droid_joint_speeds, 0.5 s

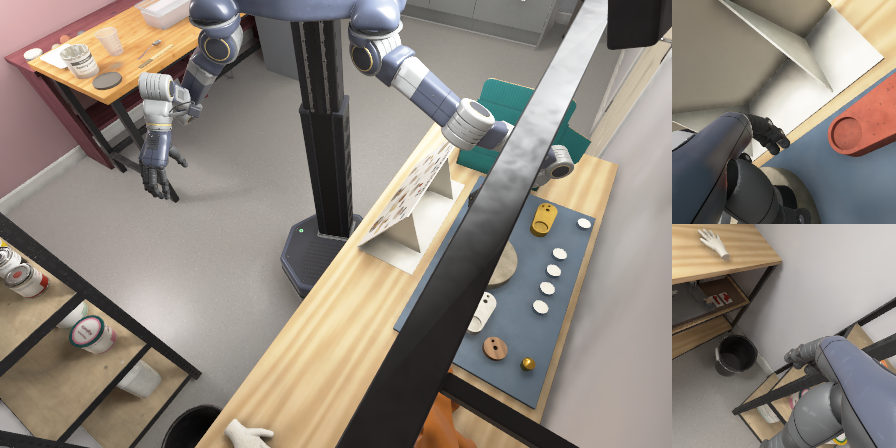R joints 78 43 -67 128 41 -97 20, 405 -281 289, 0 0 -100, 100 0 0, 96, tips 15 -12 123, 21 106 124, 4 106 125, -13 107 122, -28 104 102. L joints 61 73 114 38 -99 -102 154, 192 590 88, 28 -6 -96, 18 98 -1, 68, tips 15 -6 124, 24 -88 125, 7 -88 126, -10 -41 65, -22 -40 59. Torso joints 744. Base. Camera 986 351 1021, -57 -18 -80, -23 97 -6

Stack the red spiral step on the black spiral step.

[0.00, 0.00, 0.00, 0.00, 0.00, 0.00, 0.00, 0.00, 0.000, 0.000, 0.000, 0.000, 0.000, 0.000, 0.000, 0.000, 0.000, 0.000, 0.000, 0.000, 0.000, 0.000, 0.000, -0.09, -0.14, -0.28, 0.23, -0.28, 0.26, -0.18, 0.29, 0.000, 0.000, 0.000, 0.000, 0.000, 0.000, 0.000, 0.000, 0.000, 0.000, 0.000, 0.000, 0.000, 0.000, 0.000, 0.001, 0.000, 0.000, 0.000]
